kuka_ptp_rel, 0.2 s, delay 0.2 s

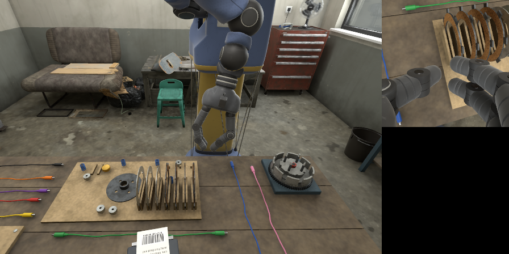R joints 117 20 -129 116 -67 -9 -78, 753 -139 190, 34 -21 -92, -23 -96 14, 9, tips 0 -17 177, 15 15 178, -15 15 178. Torso joints 732. Base. Camera 1228 -190 579, -82 -1 -57, -2 100 1

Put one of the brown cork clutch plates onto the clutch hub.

PTP_REL {A1 -0.81, A2 2.09, A3 0.24, A4 0.23, A5 0.22, A6 -2.03, A7 -5.57}
GRIP(8.9)
SET_torso({t1 1.8})
